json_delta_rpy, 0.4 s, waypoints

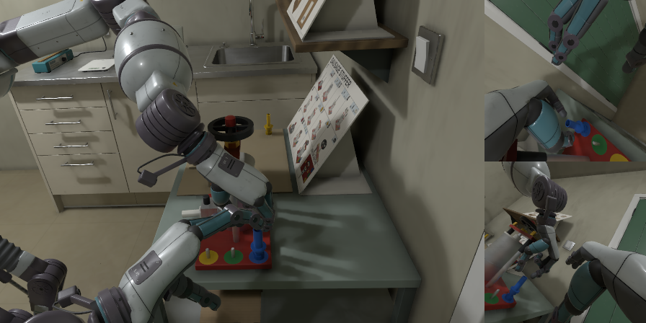R 817 -343 1013, 66 46 -59, 42 42 81, 119, tips 21 -14 152, 30 130 154, 6 130 154. L 846 -198 969, 13 24 -96, -93 36 -4, 22, tips 21 -28 153, 22 -86 155, 9 -55 83. Base. Camera 875 -734 1419, -6 86 -51, 100 4 -6

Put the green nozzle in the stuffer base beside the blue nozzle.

{"right": {"position": {"x": 0.0, "y": 0.4, "z": 0.2}, "thumb": {"thumb_x": -0.1, "thumb_y": 0.1, "thumb_z": 0.0}, "index": {"index_x": 0.0, "index_y": -0.2, "index_z": 0.1}, "middle": {"middle_x": -0.1, "middle_y": -0.1, "middle_z": 0.0}}, "left": {"position": {"x": -101.2, "y": 35.4, "z": 23.3}, "rotation": {"roll": 1.4, "pitch": -1.2, "yaw": -7.3}, "grip": 0.21, "thumb": {"thumb_x": 0.1, "thumb_y": 1.9, "thumb_z": 0.0}, "index": {"index_x": 0.0, "index_y": -3.2, "index_z": -0.1}, "middle": {"middle_x": 0.0, "middle_y": 0.6, "middle_z": 9.5}}, "base": {"forward": 0.1, "left": 0.0, "turn_left": 0.0}}
